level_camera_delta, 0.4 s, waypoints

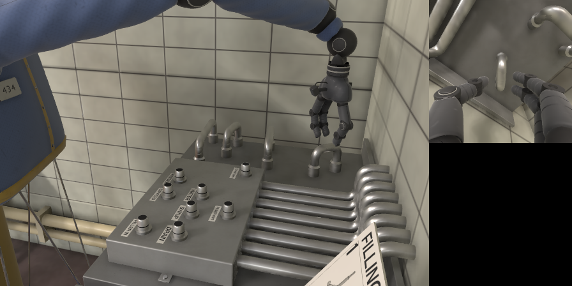R 339 421 1019, 0 100 0, -36 0 93, 47, tips 0 -35 177, 15 34 178, -15 34 178. Camera 550, 0 40 91, 100 0 0

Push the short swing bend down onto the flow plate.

R500538501501500500485t500508500i500492500m500492500
